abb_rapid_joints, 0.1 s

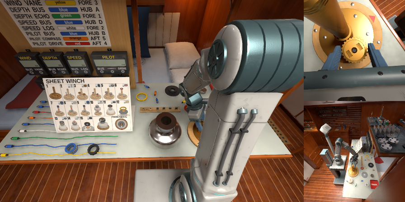R joints -5 11 -8 133 -31 54 -41, 354 -109 94, -24 -43 -87, -87 49 -1, 55. Torso joints 555. Base. Head -1 47. Camera 3 149 646, 68 -1 -73, -1 -100 0
MoveAbsJ [-5.0,11.5,-7.7,132.9,-31.2,53.9,-40.6], vmax, fine, tool0;
g_MoveTo 55.1;
Set_torso [555.4];
Set_base [0.0,0.0,0.0];
Set_head [-0.8,47.2];

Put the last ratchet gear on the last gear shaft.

MoveAbsJ [-5.1,12.9,-7.8,133.4,-31.7,52.3,-39.6], vmax, fine, tool0;
g_MoveTo 44.9;
Set_base [-0.1,0.0,0.0];
